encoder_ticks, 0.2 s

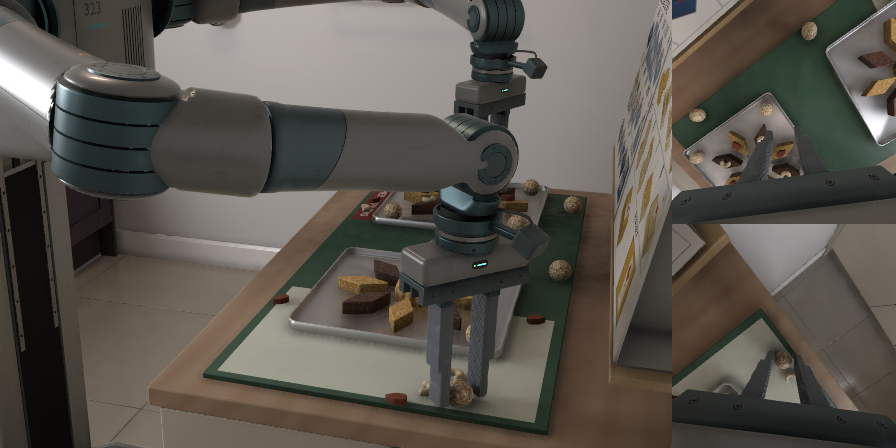R joints 85 40 -95 83 -93 81 -91, 685 -277 28, 0 0 -100, -71 -71 0, 37. L joints 95 44 -101 99 92 -82 28, 626 263 95, 0 0 -100, -44 -90 0, 38. Torso joints 662. Base. Camera 815 -1118 518, -29 90 -34, 95 31 0
3010,2498,972,2997,986,2973,1018,37,3133,2549,897,3173,3100,1116,2371,38,662,0,0,2048

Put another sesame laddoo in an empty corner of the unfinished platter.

3010,2497,972,2994,987,2974,1016,34,3133,2549,897,3173,3100,1116,2371,38,662,0,0,2048
